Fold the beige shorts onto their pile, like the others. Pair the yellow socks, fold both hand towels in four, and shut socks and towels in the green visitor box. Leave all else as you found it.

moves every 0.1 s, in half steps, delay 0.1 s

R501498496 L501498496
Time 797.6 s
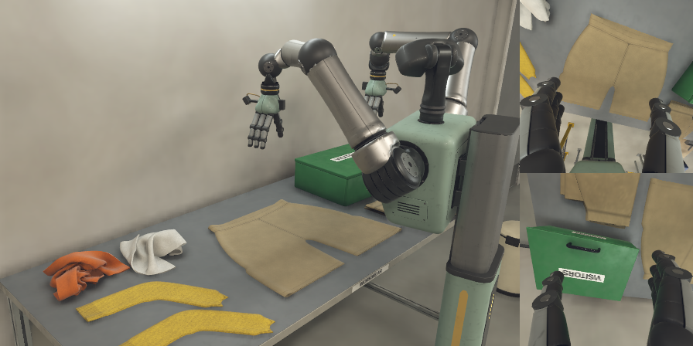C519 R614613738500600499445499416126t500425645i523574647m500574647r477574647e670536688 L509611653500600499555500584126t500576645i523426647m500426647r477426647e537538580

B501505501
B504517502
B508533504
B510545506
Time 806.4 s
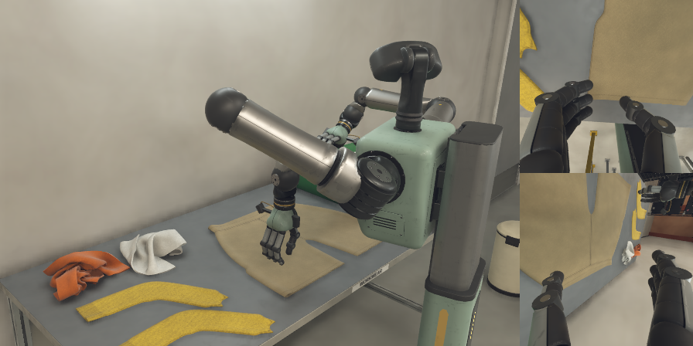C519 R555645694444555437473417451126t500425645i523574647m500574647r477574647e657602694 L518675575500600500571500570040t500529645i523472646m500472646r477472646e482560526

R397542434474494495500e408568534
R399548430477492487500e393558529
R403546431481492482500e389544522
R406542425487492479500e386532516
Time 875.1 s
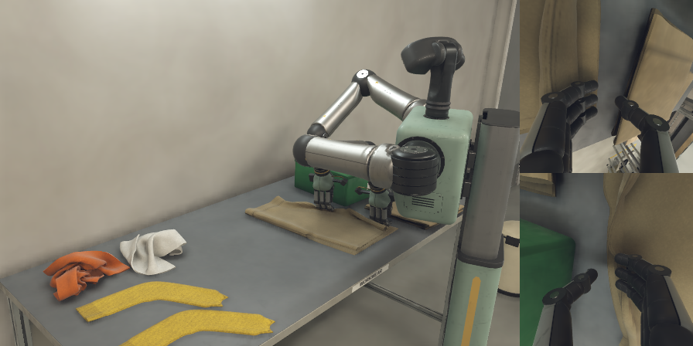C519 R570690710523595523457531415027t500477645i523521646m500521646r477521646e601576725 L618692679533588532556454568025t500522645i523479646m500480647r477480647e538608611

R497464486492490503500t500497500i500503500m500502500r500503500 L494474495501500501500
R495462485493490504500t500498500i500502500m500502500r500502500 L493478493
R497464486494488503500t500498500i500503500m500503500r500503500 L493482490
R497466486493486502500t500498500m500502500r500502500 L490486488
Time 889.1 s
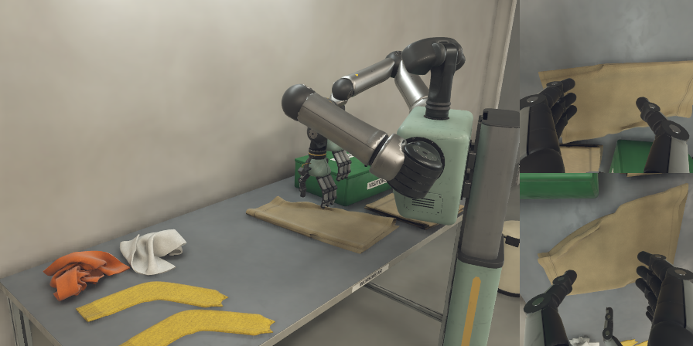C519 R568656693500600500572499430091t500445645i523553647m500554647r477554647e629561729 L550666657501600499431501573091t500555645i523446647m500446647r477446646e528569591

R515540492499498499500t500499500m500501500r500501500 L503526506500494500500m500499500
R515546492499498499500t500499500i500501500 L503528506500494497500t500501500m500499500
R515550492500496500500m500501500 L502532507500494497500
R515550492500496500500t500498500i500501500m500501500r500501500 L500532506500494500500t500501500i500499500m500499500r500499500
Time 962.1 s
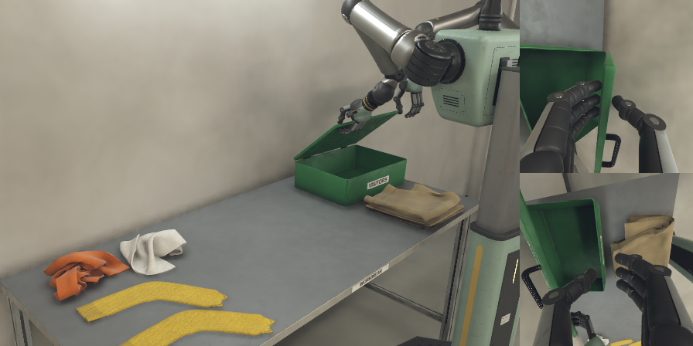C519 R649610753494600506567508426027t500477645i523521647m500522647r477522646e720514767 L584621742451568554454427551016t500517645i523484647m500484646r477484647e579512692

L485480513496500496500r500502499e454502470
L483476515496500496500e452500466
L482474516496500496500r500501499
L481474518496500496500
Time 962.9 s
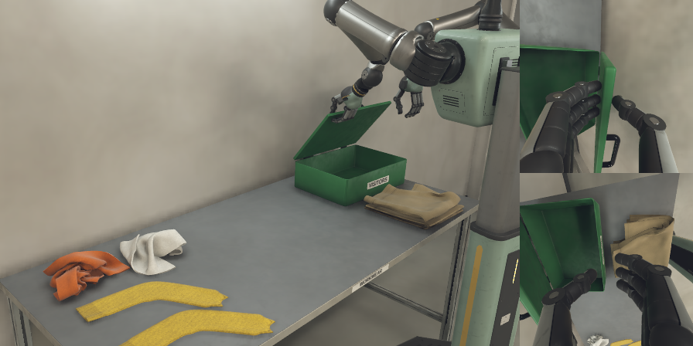C519 R649610753495600506567508426027t500477645i523521647m500522647r477522646e720514767 L577613750456575549450434556016t500518645i523484646m500484646r477484646e564512680

L482482519496500496500e487498485
L484484517496500496500e488498486
L482482519496500496500r500501499e491498489
L481482520496500496500e493498490
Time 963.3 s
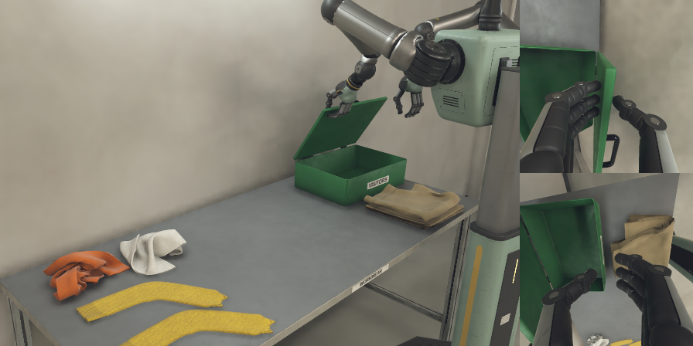C519 R649610753494600506567508426027t500477645i523521647m500522647r477522646e720514767 L573609754459578547448438559018t500518645i523483646m500483646r477483647e561511677

L481484520496500496500e494500495
L481486520496500496500r500501500e496500496
L479486519496500496500t500501500r500499500
L481488518496500496500r500499500
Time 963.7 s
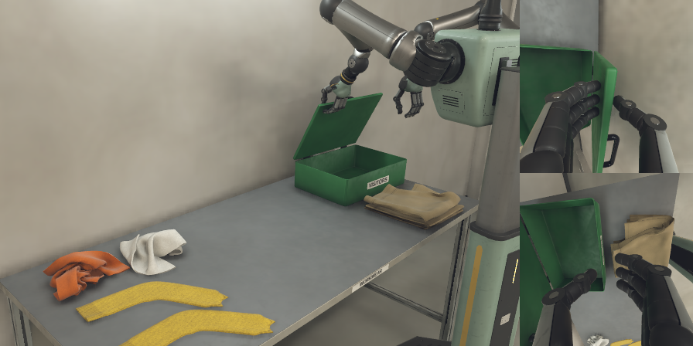C519 R649610753494600506567508426027t500477645i523521647m500522647r477522646e720514767 L568606759462581544446442561018t500518645i523483646m500483646r477483646e561510675

L484488517496500496500
L484488517496500496500r500501500
L482490519497500497500i500499500r500501500
L482490519497500497500m500499500
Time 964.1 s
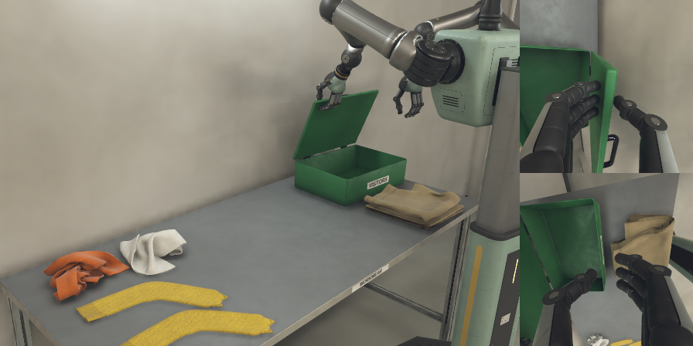C519 R649610753495600506567508426027t500477645i523521647m500522647r477522646e720514767 L565604763464584541444445563019t500519645i523483646m500482646r477482646e560510675

L484490517497500497500
L484492517497500497500
L484492517497500497500t500501500r500500501
L485492516497500497500r500500501
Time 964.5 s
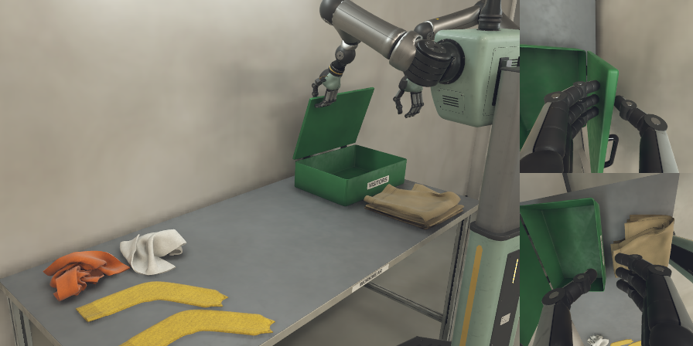C519 R649610753495600506567508426027t500477645i523521647m500522647r477522646e720514767 L561603768466586539443448564020t500519645i523482646m500481647r477482647e561511677

L483494515497500497500r500500501
L483496515497500497500r500501499
L484496517497500497500r500500499
L484494517497500497500
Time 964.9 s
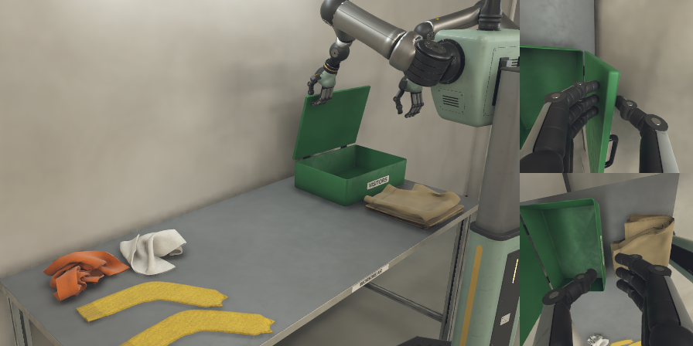C519 R649610753495600506567508426027t500477645i523521647m500522647r477522646e720514767 L557602772468587537442451565021t500520645i523482646m500481647r477482647e562512678

L484496517
L484496517499500499500
L484496517497500497500t500501500i500499500
L485498516
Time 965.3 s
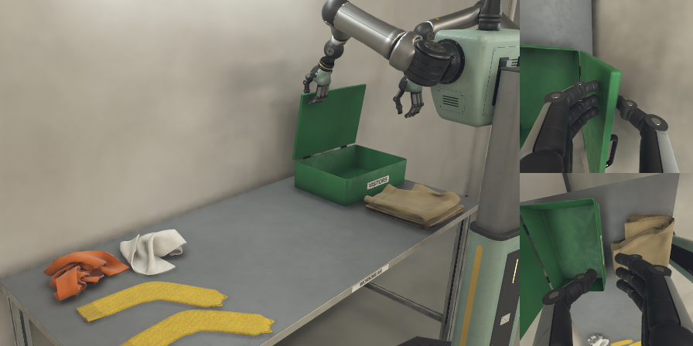C519 R649610753495600506567508426027t500477645i523521647m500522647r477522646e720514767 L553601776470589535441454566021t500520645i523481647m500481647r477481647e564514681

L486498512499498499500
L490498507499500499500
L496498504499500499500
hold
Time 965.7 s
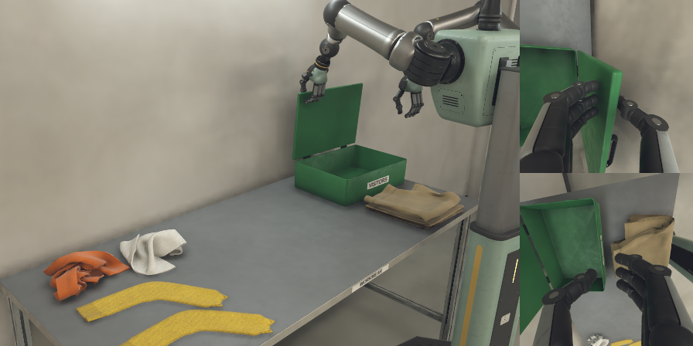C519 R649610753495600506567508426027t500477645i523521647m500522647r477522646e720514767 L551601779471590534440456567022t500521645i523481647m500481647r477481647e565515683

hold
hold
L500498497m500499500r500499500
L497498500
L496500502
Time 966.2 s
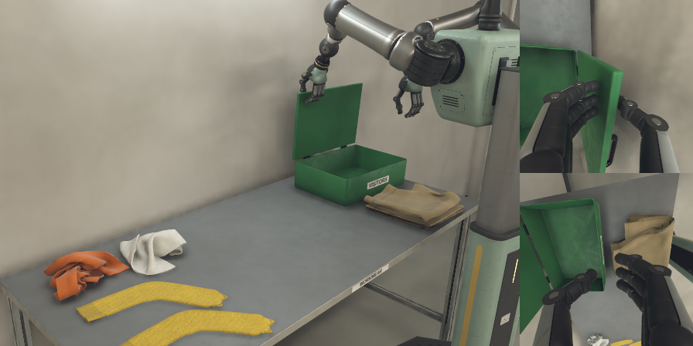C519 R649610753495600506567508426027t500477645i523521647m500522647r477522646e720514767 L551601779471590534440456567023t500521645i523481647m500481647r477480647e565515684

L493500504
L493500504
L493500504
L493498504
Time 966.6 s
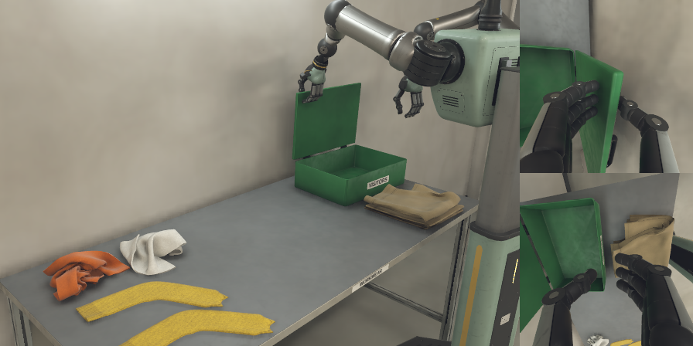C519 R649610753495600506566508426027t500477645i523521647m500522647r477522646e720514767 L549602780471590533440456567023t500521645i523481647m500480647r477480647e566516685

L493498507
L493498507
L493500504
L493500504
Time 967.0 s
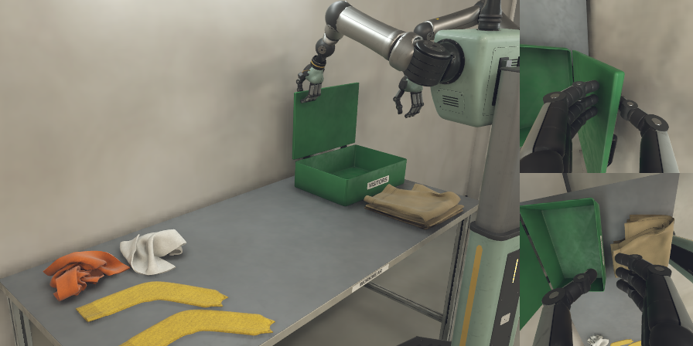C519 R649610753495600506567508426027t500477645i523521647m500522647r477522646e720514767 L548602782471590534440456567023t500521645i523481647m500480647r477480647e567517686

L493500504499500501500
L495500506t500501500i500499500
L495500506
L493500504
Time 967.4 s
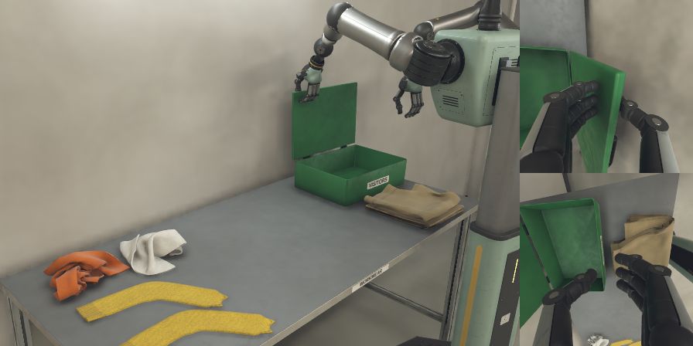C519 R649610753495600506567508426027t500477645i523521647m500522647r477522646e720514767 L546602784471590533441456567023t500521645i523480647m500480647r477480647e569518688

L493500504
L493500504
L492498506
L493500504
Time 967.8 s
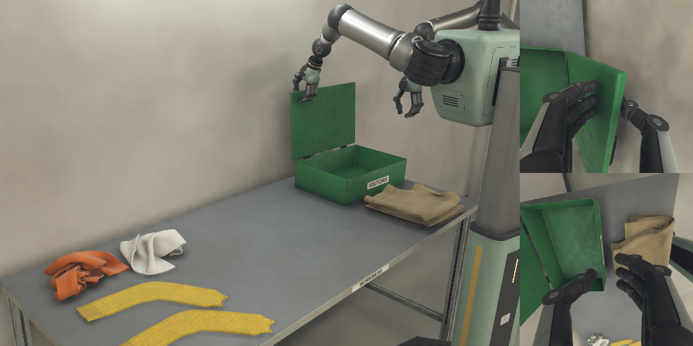C519 R649610753495600506567508426027t500477645i523521647m500522647r477522646e720514767 L544602786471590533441456567024t500522645i523480647m500480647r477480647e570520689

L495500506m500499500
L495502506
L493502504
L493500504
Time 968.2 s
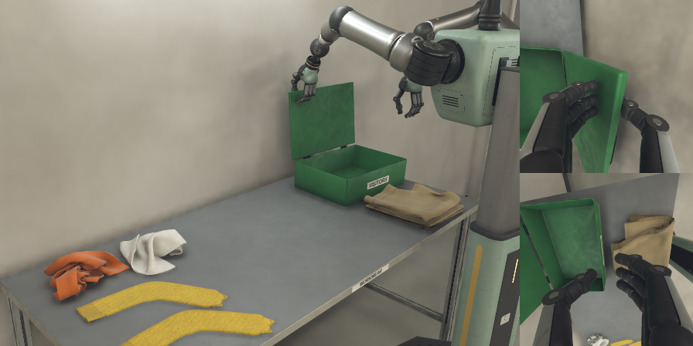C519 R649610753495600506567508426027t500477645i523521647m500522647r477522646e720514767 L543603788470590533441456567025t500522645i523480647m500479647r477480647e571521691

L493500504
L492500506
L501498496500500500500r500501500
Lr500501500
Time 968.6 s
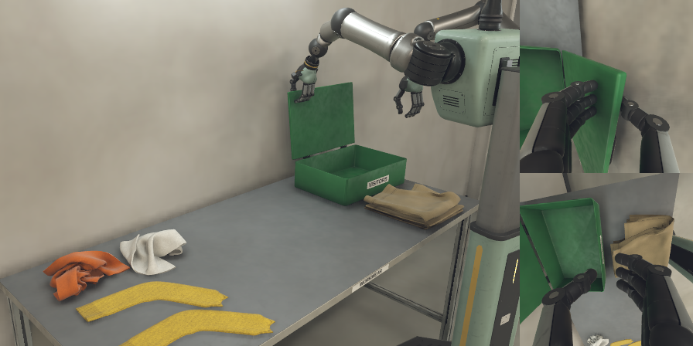C519 R649610753494600506567508426027t500477645i523521647m500522647r477522646e720514767 L542603789471590533441456568026t500522645i523479647m500478647r477479647e572522692

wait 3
Lm500501500
Rt500499500i500501500m500501500 Lt500502500i500499500m500500499r500500499
Lt500504500i500497500m500498500r500498500
Ri500502500r500501500 L499498499t500502500i500498500m500499500r500499500
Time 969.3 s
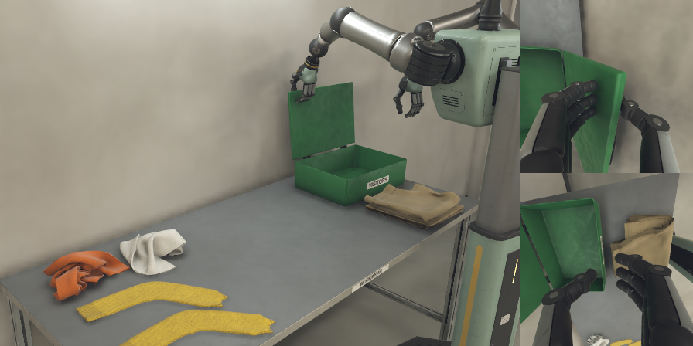C519 R649610753495600506567508426028t500476645i523522647m500522647r477522646e720514767 L542603788471590533441456567028t500523645i523478647m500478646r477478646e572522692

Rt500499500i500501500m500501500 L497496500t500504500i500496500m500496500r500496500
Rt500499500i500501500m500501500 L497494500t500501500i500499500m500498500r500498500
Rt500499500m500501500r500501500 L497492500t500504500i500496500m500496500r500495500
Rt500498500i500501500m500501500r500501500 L497492500t500502500i500499500m500499500r500498500
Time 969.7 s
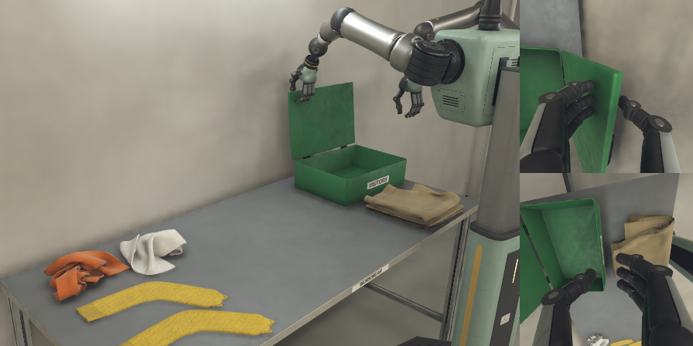C519 R649610753495600506567508426030t500475645i523523647m500523647r477523647e720514767 L542602789471590533441456568034t500526645i523474647m500474647r477474647e573522692

Rm500501500r500501500 L499486499t500504500i500497500m500497500r500497500
Ri500501500m500501500r500501500 L500482497t500502499i500499499r500499499
Ri500501500m500501500r500501500 L500474497t500503499i500497499m500497499r500498499
Rt500499500i500502500m500501500r500501500 L501472496t500502500i500499500m500499500r500499500
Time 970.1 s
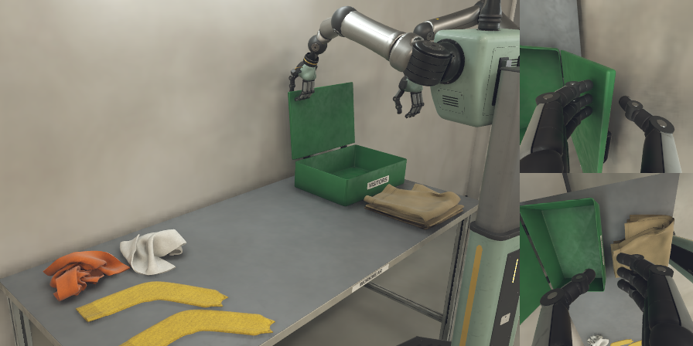C519 R649610753495600506567508426033t500474645i523524647m500524647r477524647e720514767 L541598790471590533441456567040t500529645i523472646m500471647r477471646e573520692

Ri500501500m500501500r500501500 L501470496t500503500i500498500m500499500
Rt500499500i500501500m500501500r500501500 L501472496t500503500i500498500m500499500r500498500
Rt500499500i500501500m500501500r500501500 L500474497m500499500r500499500
Rt500499500m500502500r500502500 L503480494t500502500i500498500m500498500r500498500
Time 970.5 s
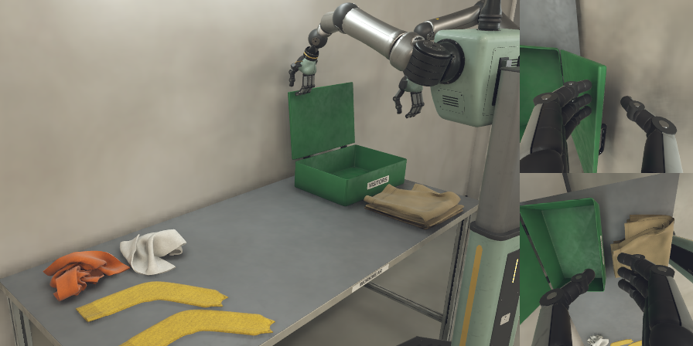C519 R649610753495600506567508426034t500473645i523525647m500525647r477525647e720514767 L541593790471590533441456567044t500532645i523470646m500470647r477469646e574518692

Rt500499500i500501500m500501500r500501500 L507486487t500502500m500498500
Rt500498500i500501500m500501500r500501500 L514488480499498499500t500502500i500498500m500498500r500498500
Ri500501500m500501500r500501500 L523490470t500502500m500498500r500498500
Ri500501500 L531490458499500499500t500502500i500498500m500498500r500498500
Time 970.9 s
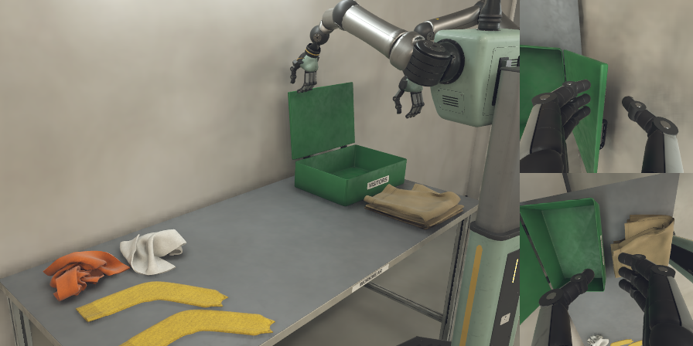C519 R649610753495600506567508426037t500472645i523526647m500526647r477526647e720514767 L544590786471590532440457567048t500534645i523468646m500468646r477468646e572514689

Ri500501500r500501500 L538492451t500503500i500498500m500498500r500498500
Rt500499500i500501500m500501500r500501500 L539492449500500497500i500498500m500498500r500498500
Ri500501500r500501500 L539494449498500496500t500503500i500497500m500497500r500498500
Rt500499500i500502500m500502500r500502500 L537496452497500497500r500498500
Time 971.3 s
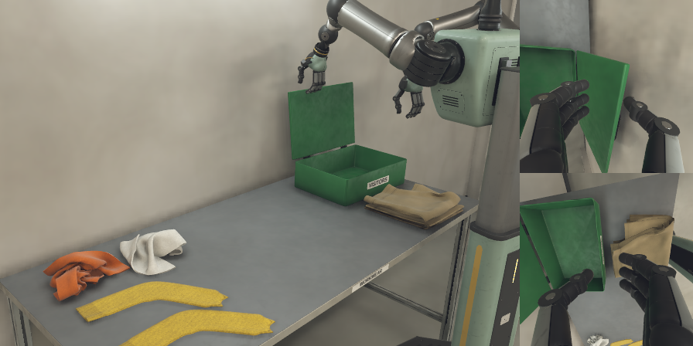C519 R649610753494600506567508426039t500471645i523527647m500527647r477527647e720514767 L552589776472591532439458567052t500536645i523466646m500466646r477466646e566509681

R500498500500502500500t500497500i500503500m500503500r500503500 L533500454494500497500t500503500i500497500m500497500r500497500
R500498500t500498500i500501500m500502500r500501500 L531502455493502496500
R497496500499502499500t500496500i500504500m500504500r500504500 L530504454493504493500t500503500i500497500m500497500r500497500
R496496502499504499500t500499500i500501500m500501500r500501500 L530508448493504493500m500498500
